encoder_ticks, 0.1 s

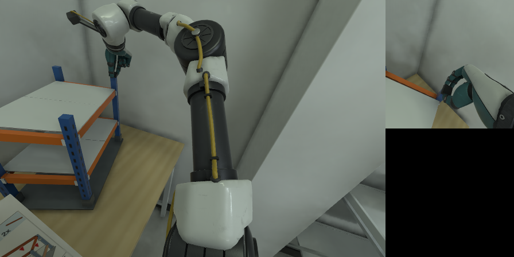R joints -9 131 54 -75 57 -124, 541 -650 355, 20 -9 -98, 31 -94 15, 21, tips 15 27 124, 24 63 125, 6 64 125, -9 39 59, -21 38 54. Torso joints 185. Base. Head -76 29. Camera 113 -94 555, 10 -84 -53, -95 -24 19
1947,3539,2668,1194,2698,638,21,15,27,124,24,63,125,6,64,125,-9,39,59,-21,38,54,185,0,0,2048,1178,2382

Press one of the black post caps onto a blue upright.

1884,3563,2585,1283,2742,553,7,17,48,118,22,54,123,6,54,121,-10,40,59,-20,39,54,185,0,0,2048,1179,2383
